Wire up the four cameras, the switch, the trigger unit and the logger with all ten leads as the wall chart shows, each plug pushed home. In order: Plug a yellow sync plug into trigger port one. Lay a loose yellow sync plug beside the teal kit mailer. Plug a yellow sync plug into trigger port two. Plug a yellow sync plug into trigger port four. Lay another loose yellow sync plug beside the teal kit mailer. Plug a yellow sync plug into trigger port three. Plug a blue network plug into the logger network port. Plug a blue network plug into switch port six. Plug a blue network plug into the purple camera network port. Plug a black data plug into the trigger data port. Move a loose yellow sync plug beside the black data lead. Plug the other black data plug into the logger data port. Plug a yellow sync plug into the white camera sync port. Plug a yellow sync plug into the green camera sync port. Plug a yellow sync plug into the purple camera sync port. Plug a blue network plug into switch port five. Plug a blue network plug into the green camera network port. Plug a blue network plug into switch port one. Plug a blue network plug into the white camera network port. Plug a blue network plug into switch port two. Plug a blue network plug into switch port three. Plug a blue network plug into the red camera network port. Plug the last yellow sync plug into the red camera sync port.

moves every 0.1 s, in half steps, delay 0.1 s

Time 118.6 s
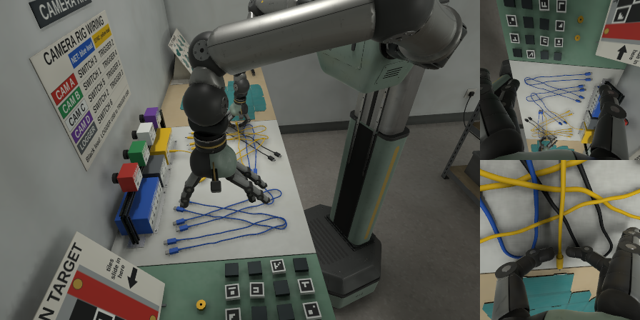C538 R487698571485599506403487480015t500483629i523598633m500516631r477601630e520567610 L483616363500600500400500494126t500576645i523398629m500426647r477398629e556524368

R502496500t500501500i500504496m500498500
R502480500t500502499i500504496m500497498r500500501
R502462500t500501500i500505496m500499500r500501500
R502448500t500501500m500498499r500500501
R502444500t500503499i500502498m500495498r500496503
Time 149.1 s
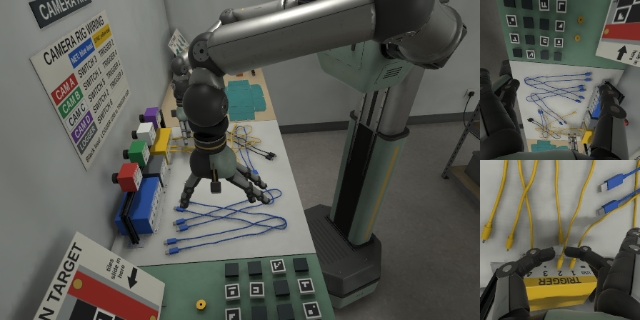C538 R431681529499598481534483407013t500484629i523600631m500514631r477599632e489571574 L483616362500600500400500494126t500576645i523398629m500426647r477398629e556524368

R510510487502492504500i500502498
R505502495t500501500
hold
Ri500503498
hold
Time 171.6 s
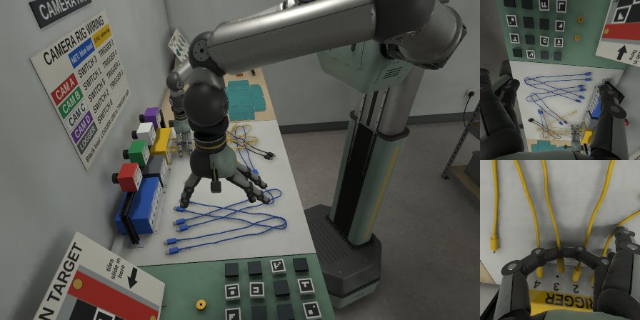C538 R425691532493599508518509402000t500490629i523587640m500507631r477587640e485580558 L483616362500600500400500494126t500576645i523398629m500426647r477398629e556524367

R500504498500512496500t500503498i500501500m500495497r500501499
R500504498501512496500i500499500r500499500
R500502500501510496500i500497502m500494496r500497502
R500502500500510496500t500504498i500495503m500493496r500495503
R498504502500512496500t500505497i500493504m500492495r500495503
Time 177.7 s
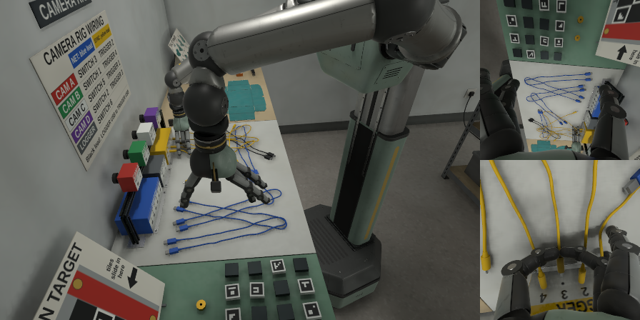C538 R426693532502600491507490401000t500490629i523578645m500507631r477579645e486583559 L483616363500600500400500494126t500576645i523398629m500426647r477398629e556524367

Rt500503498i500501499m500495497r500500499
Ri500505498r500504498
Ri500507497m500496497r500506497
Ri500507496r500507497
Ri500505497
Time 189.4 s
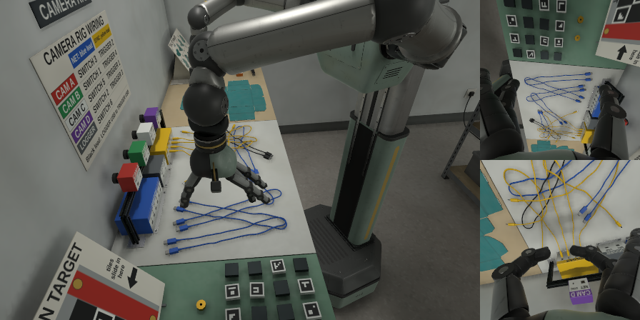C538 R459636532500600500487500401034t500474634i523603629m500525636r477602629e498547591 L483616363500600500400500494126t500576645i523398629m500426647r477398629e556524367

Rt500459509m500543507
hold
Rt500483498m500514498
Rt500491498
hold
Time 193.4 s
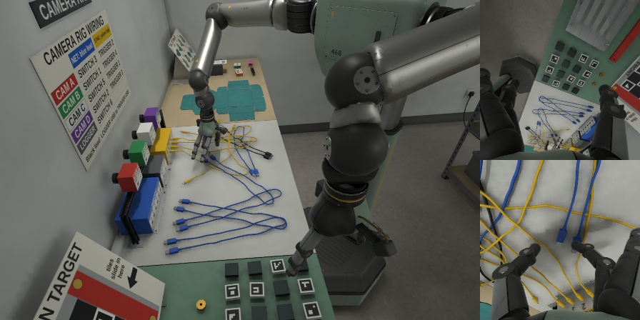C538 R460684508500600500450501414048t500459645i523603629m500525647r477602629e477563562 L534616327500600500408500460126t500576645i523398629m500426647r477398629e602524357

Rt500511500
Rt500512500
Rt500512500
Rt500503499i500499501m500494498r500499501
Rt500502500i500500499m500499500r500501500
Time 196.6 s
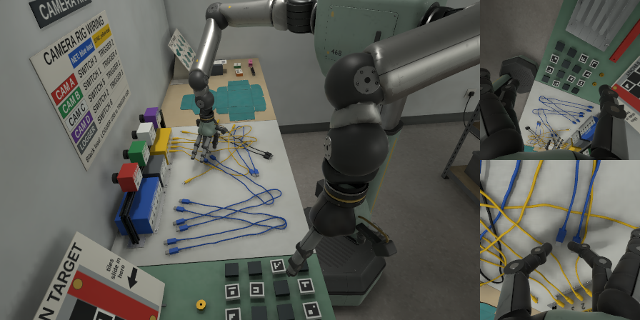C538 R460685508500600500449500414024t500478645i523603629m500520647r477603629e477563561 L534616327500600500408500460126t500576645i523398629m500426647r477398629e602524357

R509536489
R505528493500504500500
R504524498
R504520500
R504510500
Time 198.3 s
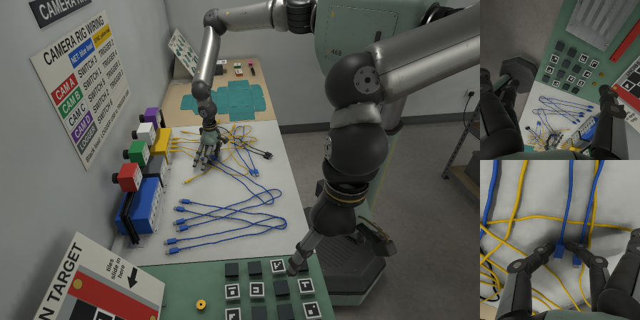C538 R461694506500600500445500417014t500483645i523603629m500515647r477603629e475567556 L535616327500600500408500460126t500576645i523398629m500426647r477398629e602524357

Rt500511495i500494505m500482491r500494505
R502496500t500515493i500494505m500478489r500494505
R500478498i500494505m500479490r500494505
R497458494500498500500i500494505m500478490r500494505
R486450484500488500500i500494505r500493505
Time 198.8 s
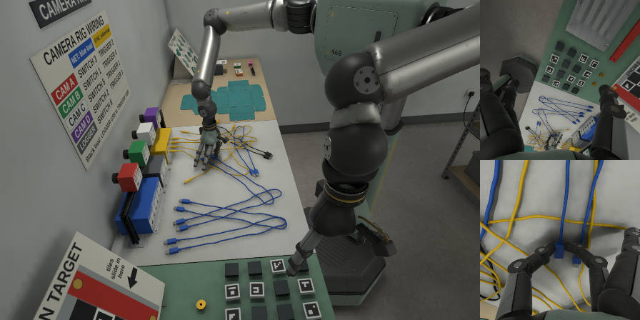C538 R462693506500600500445500417011t500485644i523598633m500513646r477598633e475567557 L534616327500600500408500460126t500576645i523398629m500426647r477398629e602524357

R474450471500478500500i500493505r500493504
R465458458500470500500r500493504
R457472449500466502500r500493504
R453488447502464502500i500498501r500493504e474496437
R451496446500462500500i500498501r500493504e473496427
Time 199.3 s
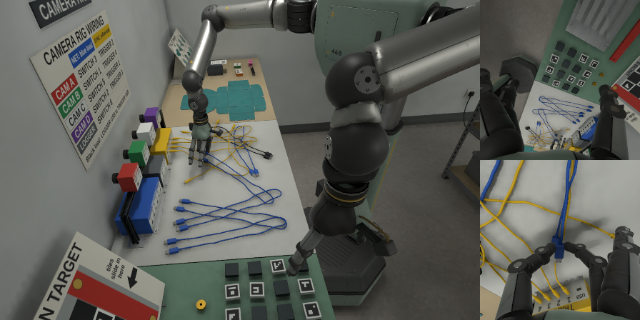C538 R453681497499600499464499407011t500485644i523589640m500513646r477586641e473564553 L535616327500600500408500460126t500576645i523398629m500426647r477398629e602524357

R451500444500462500500i500498501r500494503
R451502444500462502500i500497502
R453502445500462502500
R453502445500462500500
R458502453500464500500
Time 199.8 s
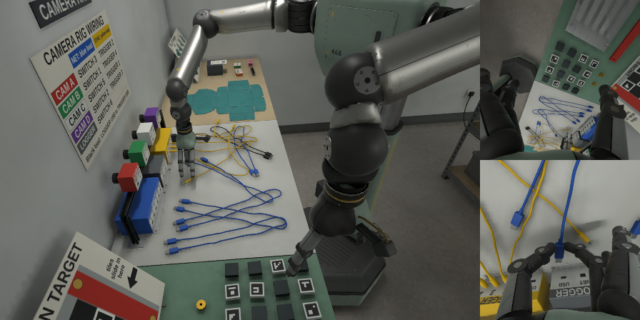C538 R440682483499600500495500400011t500485644i523586642m500513646r477579645e467564534 L534616327500600500408500460126t500576645i523398629m500426647r477398629e602524357

R465502464500470502500
R469508476500482502500i500501499r500499500
R470514484500492502500
R473518491
R477518497i500498501
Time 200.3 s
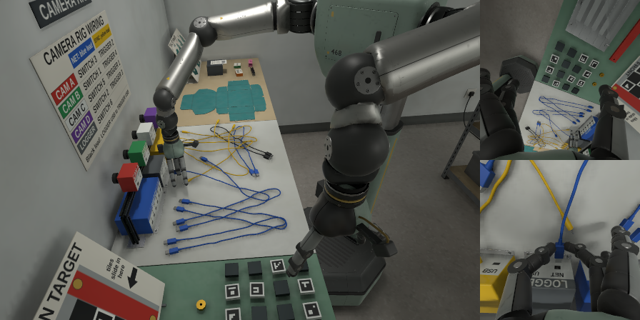C538 R428684472500600500522500402011t500485644i523585642m500513646r477577645e466567519 L535616327500600500408500460126t500576645i523398629m500426647r477398629e602524357

R488512500498500500500
R498502500
Ri500497501
hold
hold
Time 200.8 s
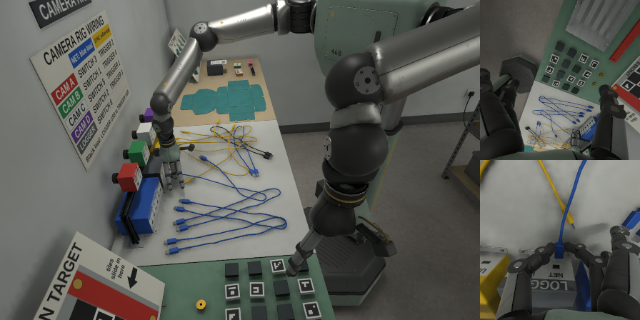C538 R425687472499600499522500402011t500485644i523583643m500513646r477577645e467569516 L534616327500600500408500460126t500576645i523398629m500426647r477398629e602524357

Ri500497501
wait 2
R500498502
R496498502
R492498503
R491498505498502500500
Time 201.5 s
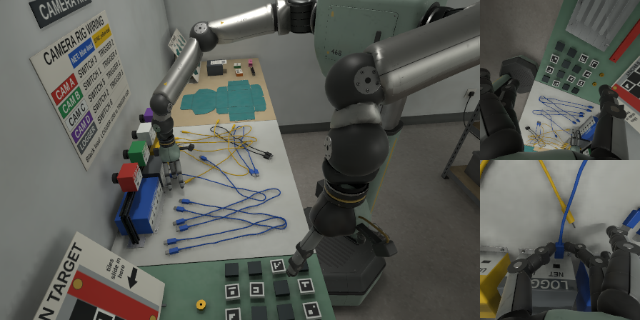C538 R425687472499600499522500402011t500485644i523578645m500513646r477577645e467569516 L535616327500600500408500460126t500576645i523398629m500426647r477398629e602524357

R491498505
R492498503
R494498499
R494498499
R492498501
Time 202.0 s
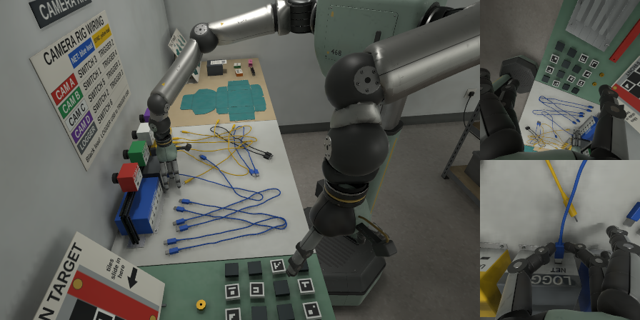C538 R422687472499600498521499402011t500485644i523578645m500513646r477577645e467570515 L535616327500600500408500460126t500576645i523398629m500426647r477398629e602524357

R492498501
R492498501
hold
hold
hold
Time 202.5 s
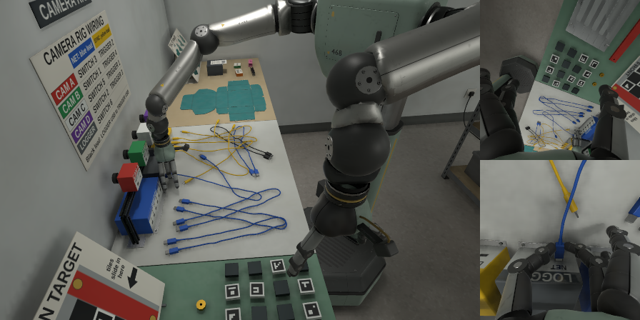C538 R420687472500600499521499402010t500485644i523578645m500513646r477577645e467571513 L535616327500600500408500460126t500576645i523398629m500426647r477398629e602524357

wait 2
Rt500516493m500474487r500501500
Rt500524488m500464478
R496498499t500524487m500463477
R492498497t500525487
R488498498t500524487m500463477r500499500
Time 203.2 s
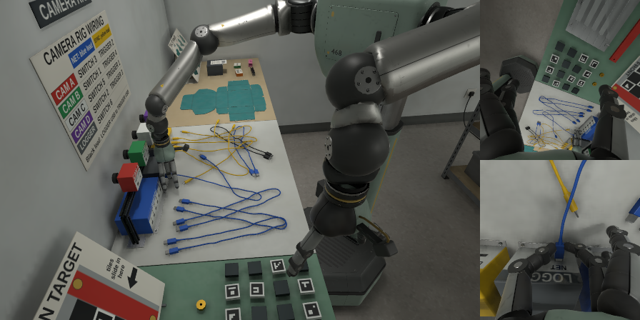C538 R420688472500600499521499402010t500486644i523578645m500513646r477579645e467571513 L535616327500600500408500460126t500576645i523398629m500426647r477398629e602524357

R484496498
R482496498
R480496499
R482496498
hold
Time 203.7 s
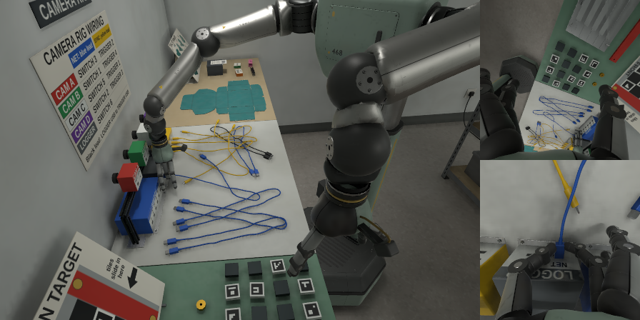C538 R418688472500600499521499402009t500486644i523578645m500513646r477577645e468572510 L535616327500600500408500460126t500576645i523398629m500426647r477398629e602524357

hold
R488496500
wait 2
R494496499
R498498500t500518491m500470484
R500498500t500507498m500489496
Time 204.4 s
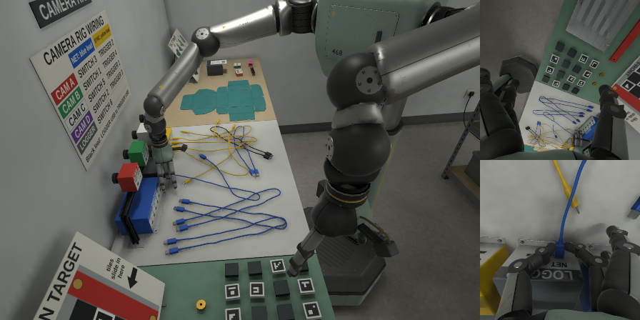C538 R418688472500600499521499402009t500486644i523578645m500513646r477578645e467572510 L535616327500600500408500460126t500576645i523398629m500426647r477398629e602524357

R500498500t500499500m500500501
Rm500501500
R502496500t500501499m500499499
R510480501t500501499e497482504
R522462501t500499499m500501499e492466519
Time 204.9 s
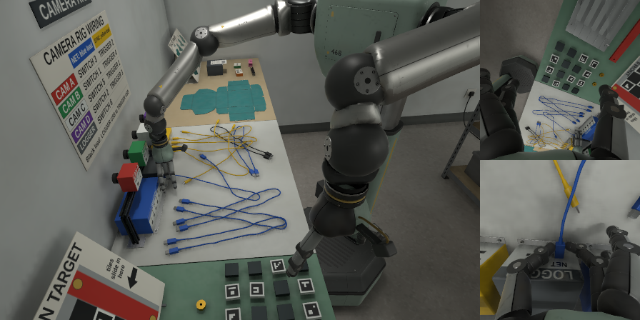C538 R418687472499600499521499402014t500484644i523578645m500515647r477578645e467572512 L534616327500600500408500460126t500576645i523398629m500426647r477398629e602524357

R544454511500502500500t500496500m500503500
R561456523500506500500i500508496m500505500r500508496
R559472539500516500500i500516491r500516491
R547488551500528500500i500516490r500517491
R540496560502534498500t500498501i500515490r500512492
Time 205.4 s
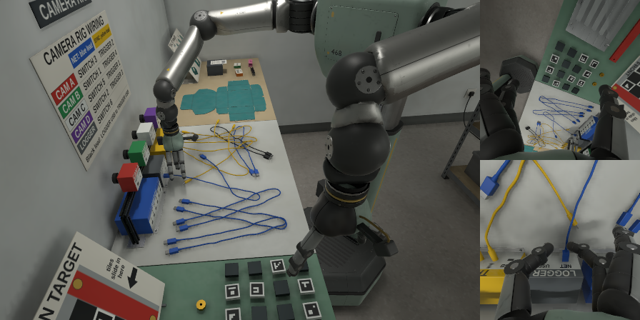C538 R430678478499600499513499401021t500480644i523589639m500519646r477588639e466563527 L535616327500600500408500460126t500576645i523398629m500426647r477398629e602524357

R540498564502536498500r500510492
R542500565502536498500i500506495r500507494
R543498567502536498500e518494560
R537500558500536500500i500502498r500503498
R532504550500534500500
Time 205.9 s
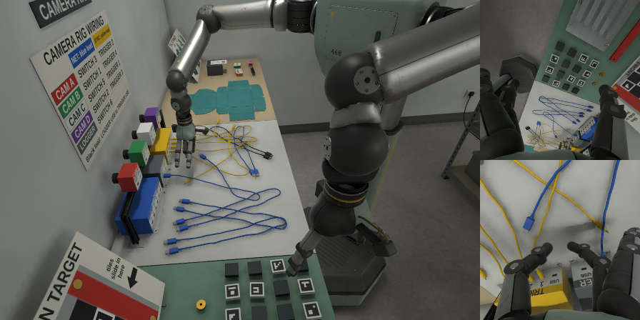C538 R441678495499600500479500402023t500479645i523599633m500519646r477601630e470562546 L534616327500600500408500460126t500576645i523398629m500426647r477398629e602524357

R535514554502530498500
R535522558502526498500i500504496
R530520545500520500500
R522516532500514500500
R512508515i500503498
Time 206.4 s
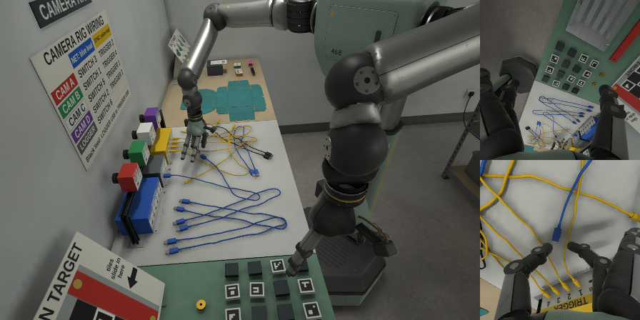C538 R448683507500600500457500410023t500479645i523600631m500519646r477603629e475563558 L534616327500600500408500460126t500576645i523398629m500426647r477398629e602524357

hold
hold
hold
hold
R508516497
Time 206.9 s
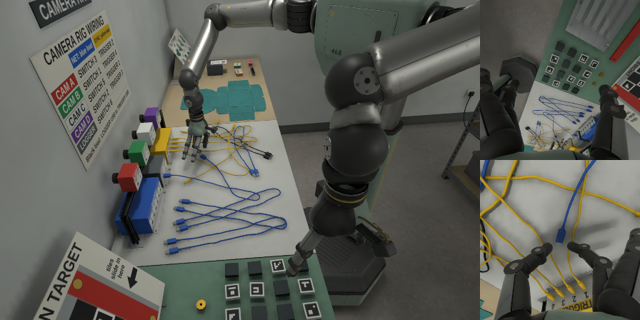C538 R449684509500600501454501411023t500479645i523602629m500519646r477603629e476563559 L534616327500600500408500460126t500576645i523398629m500426647r477398629e602524357

R511532493498500502500
R509536493
R505530495
R506524497
R504518500
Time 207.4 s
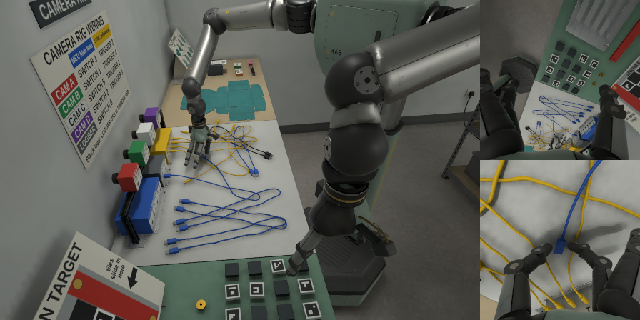C538 R451692508500600500454500411023t500479645i523603629m500519646r477603629e475567556 L534616327500600500408500460126t500576645i523398629m500426647r477398629e602524357

R504510501
hold
hold
Rt500499500
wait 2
R502498500
Rt500500501m500499501
Rt500504500m500496500
Rm500496500
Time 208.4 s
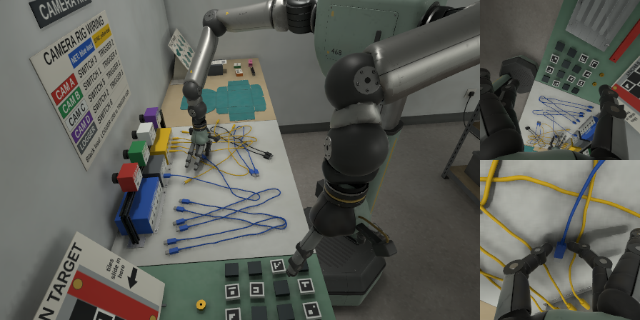C538 R451694508500600500454500411023t500479645i523603629m500519646r477603629e474568555 L535616327500600500408500460126t500576645i523398629m500426647r477398629e602524357

R502498500t500505500m500495500
Rt500504500m500495500
Rt500502500m500498500
Rt500504498i500498501m500492497r500499501
Rt500510496i500494505m500484493r500496503
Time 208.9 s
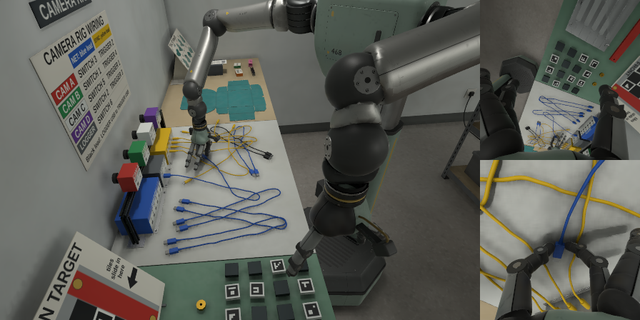C538 R451694508500600500454500411015t500482645i523603629m500515647r477603629e474568555 L535616327500600500408500460126t500576645i523398629m500426647r477398629e602524357

R502494500t500514494i500494505m500478489r500493506
R502478498i500494505m500480490r500494505e498488500
R499462494t500514495i500494505m500480491r500494505e498482502
R495450478500492500500i500493505r500494505
R489448461500484500500i500493504r500494504
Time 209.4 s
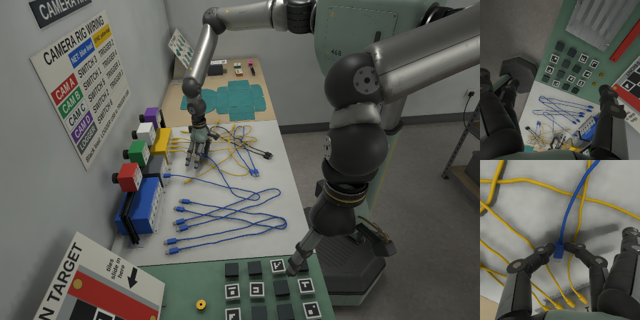C538 R451691507499600500454499411011t500484644i523596635m500513646r477596635e474565556 L534616327500600500408500460126t500576645i523398629m500426647r477398629e602524357

R480458440500478500500i500493504
R477470426502472500500t500513494i500493504r500496502
R471484413502468500500i500493504r500495503
R468498405500466500500i500493504r500494503e471504401
R470502401500464500500e476504392
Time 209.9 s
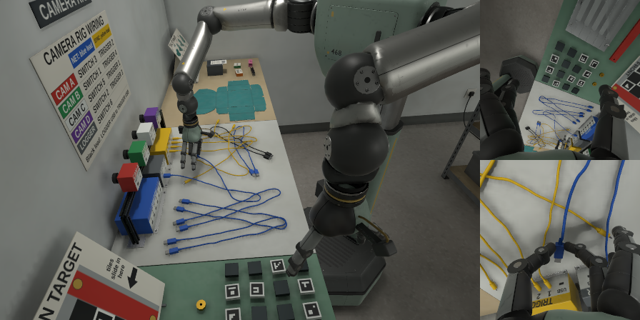C538 R444681491500600500475500403011t500485644i523584642m500513646r477587641e470563544 L534616327500600500408500460126t500576645i523398629m500426647r477398629e602524357

R468502401500464502500i500496502m500479490r500496502e484506391
R468502401500464502500r500496502e492510388
R470502405500464500500e500514389
R474502419500468500500e508512402
R478504436498474502500r500497501
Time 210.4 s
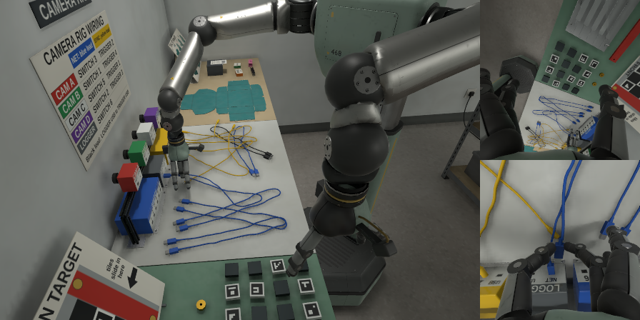C538 R435682464500600500509500400011t500485644i523578645m500513646r477580644e466565516 L534616327500600500408500460126t500576645i523398629m500426647r477398629e602524357

R476508457498484502500
R475514475500492502500
R477518491
R479518497
hold
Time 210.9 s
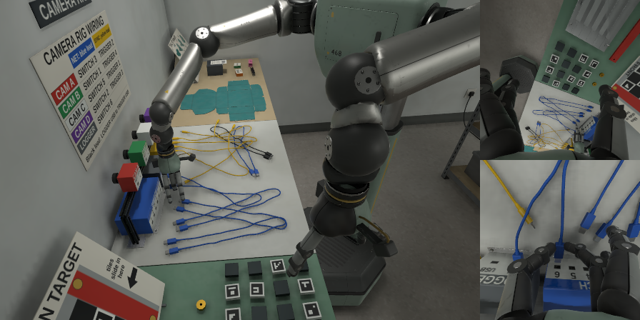C538 R428685453499600500523500403011t500485644i523578645m500513646r477577645e469570500 L535616327500600500408500460126t500576645i523398629m500426647r477398629e602524357

R498500500
R502498502
hold
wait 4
R502498504
hold
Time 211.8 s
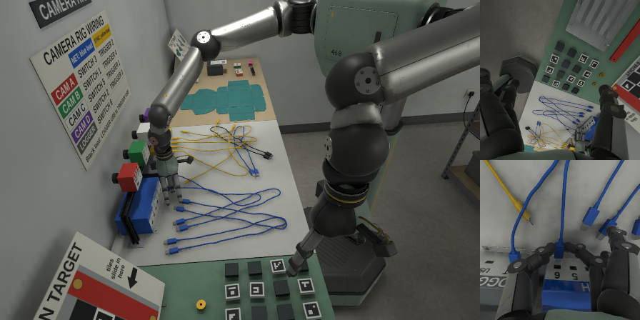C538 R426687452499600500523500403011t500485644i523578645m500513646r477577645e469572498 L535616327500600500408500460126t500576645i523398629m500426647r477398629e602524357

hold
hold
R500496502
R496498502498498498500
R492498501496498499500
R492498501496498500500
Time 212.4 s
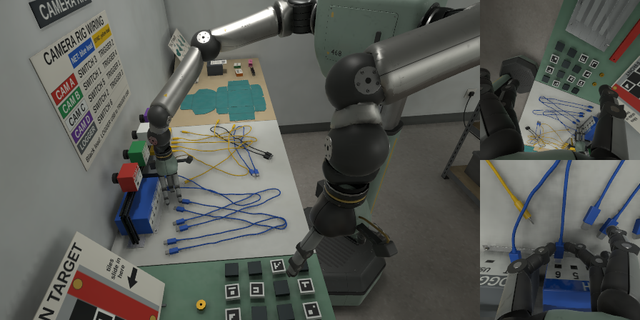C538 R425687453499600499523499403011t500485644i523578645m500513646r477577645e469572498 L535616327500600500408500460126t500576645i523398629m500426647r477398629e602524357

R490498501498498500500
R492498501
R494498499
R492498501
R492496503
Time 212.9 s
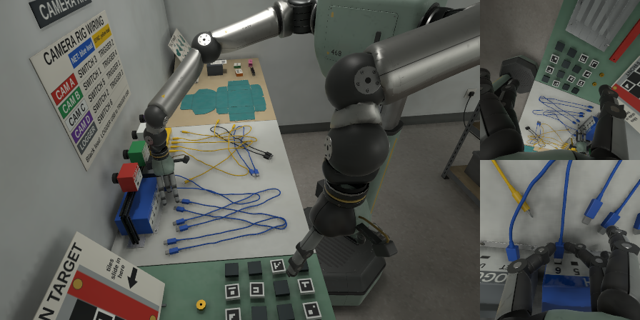C538 R422687453500600498525498403011t500485644i523578645m500513646r477577645e470573497 L535616327500600500408500460126t500576645i523398629m500426647r477398629e602524357

R492496503
R492498503
hold
hold
hold
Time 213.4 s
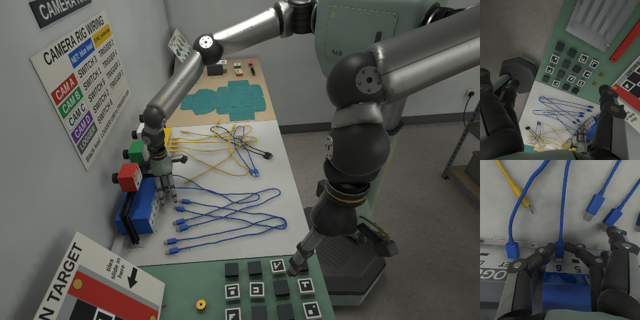C538 R421687453500600498525498403010t500485644i523578645m500513646r477577645e471574495 L535616327500600500408500460126t500576645i523398629m500426647r477398629e602524357

hold
R496496502
hold
hold
hold
hold
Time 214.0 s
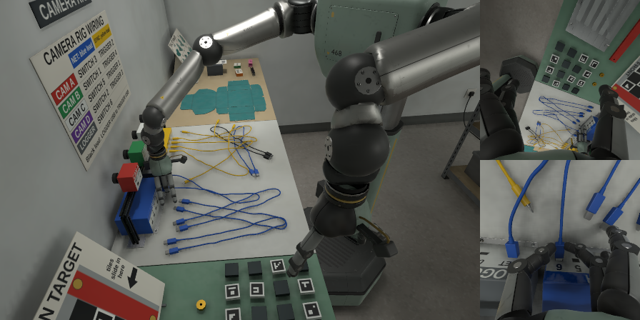C538 R420687453500600498525498403010t500485644i523578645m500513646r477577645e471574495 L535616327500600500408500460126t500576645i523398629m500426647r477398629e602524357

Rt500519491i500501499m500470483r500502499
Rt500523488m500464478r500501500
R496496499t500524488i500500499
R492496497i500499500m500464478
R488496498r500499500
R486496500
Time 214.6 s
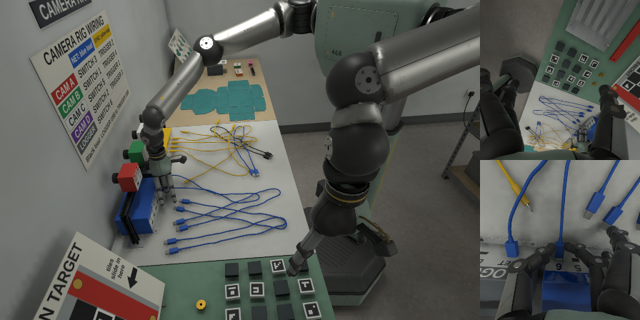C538 R420687452500600498524498403010t500485644i523578644m500513646r477579645e471575493 L535616327500600500408500460126t500576645i523398629m500426647r477398629e602524357

R482496500
R480494500
R480494500
hold
R488494501
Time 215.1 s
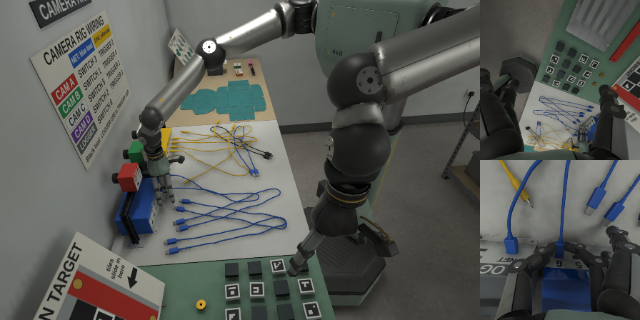C538 R418687452501600498524498403010t500486644i523578644m500513646r477578645e473577490 L535616327500600500408500460126t500576645i523398629m500426647r477398629e602524357

hold
hold
R494496501
R498496500t500518491m500471484
R500496500t500506498m500489496
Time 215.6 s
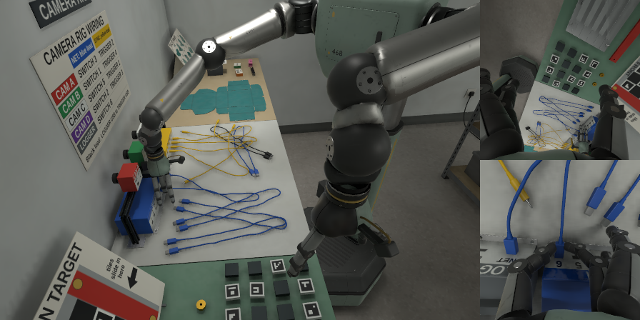C538 R418687452501600498524498403010t500486644i523578644m500513646r477578645e473577491 L535616327500600500408500460126t500576645i523398629m500426647r477398629e602524357

R502496502t500499500m500500501
Rm500501500
R502494502m500499499
R512480502m500499499
R525462503t500499500i500503499m500502500r500503499
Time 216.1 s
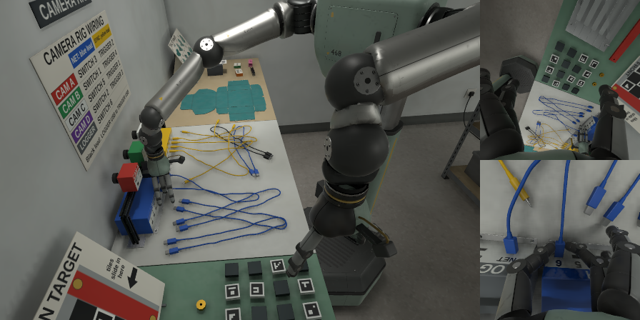C538 R418687452500600498525498403014t500483644i523578644m500515647r477578645e472575493 L534616327500600500408500460126t500576645i523398629m500426647r477398629e602524357

R545448506500496500500t500496500m500504500
R566446510500492500500i500511495r500512494
R566452514500480500500i500514492m500503500r500514492
R561462517500468500500i500513492m500502500r500513491
R563468522502464500500t500499501i500513491r500512491
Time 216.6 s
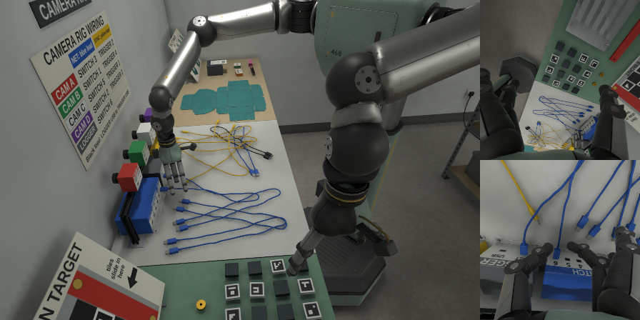C538 R432675454499600497535498406021t500480644i523590639m500519646r477590639e466563509 L535616327500600500408500460126t500576645i523398629m500426647r477398629e602524357

R569472524502462500500t500499501i500510493r500510493
R561480521500462498500i500506495
R551488518500462498500i500503497r500504497
R546494516500464500500
R551498518500464500500
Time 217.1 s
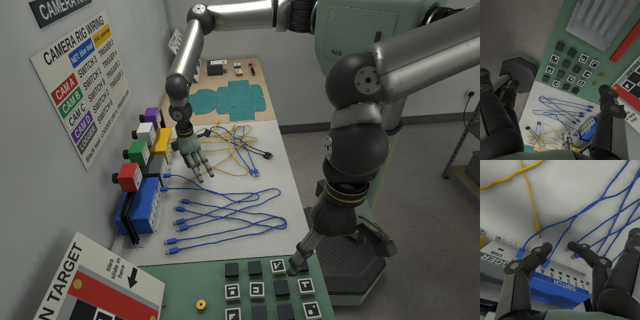C538 R446670459500600498563498422023t500479645i523601630m500520646r477602630e465557520 L535616327500600500408500460126t500576645i523398629m500426647r477398629e602524357

R557498519502462500500
R557498521502464500500
R557498519500464500500
R557498521500464500500e501514522
R557498521500464500500e503514522
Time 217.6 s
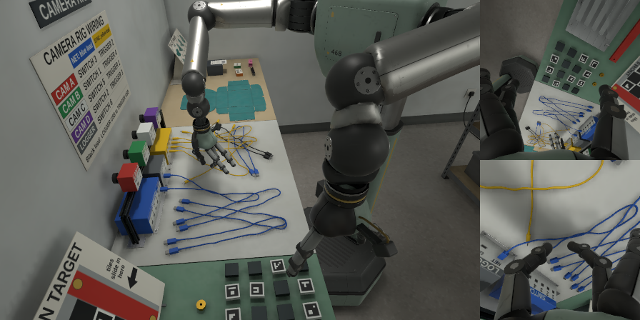C538 R462669465501600498587499451023t500479645i523602629m500520646r477603629e466555526 L535616327500600500408500460126t500576645i523398629m500426647r477398629e602524357

R557498519500464500500
R557498519500464500500
R557500521500462500500
R557500519500462500500
R557498519500464500500
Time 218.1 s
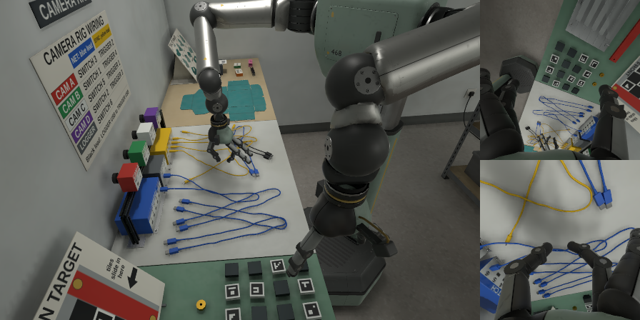C538 R477670470501600499599499484023t500479645i523602629m500520646r477603629e466557532 L535616327500600500408500460126t500576645i523398629m500426647r477398629e602524357

R555500519502464502500
R551502518502464502500
R546506516500462500500
R546512516500464500500e500520500
R559526519500464500500e501536494
